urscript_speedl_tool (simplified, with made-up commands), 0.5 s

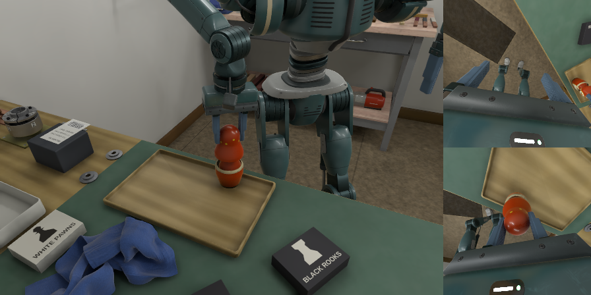R 4 395 601, -3 100 1, -98 -3 -21, 46. L 442 265 567, 0 100 0, -98 0 -20, 110. Base. Camera 540, -2 58 82, 100 3 0

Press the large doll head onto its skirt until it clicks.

right: speedl(in_tool([0.000, -0.002, 0.055, 0.00, 0.00, 0.00]), a=5)
right: rq_move(174)
left: speedl(in_tool([0.000, 0.000, 0.000, 0.00, 0.00, 0.00]), a=5)
left: rq_move(0)
set_base([0.000, 0.000, 0.000])
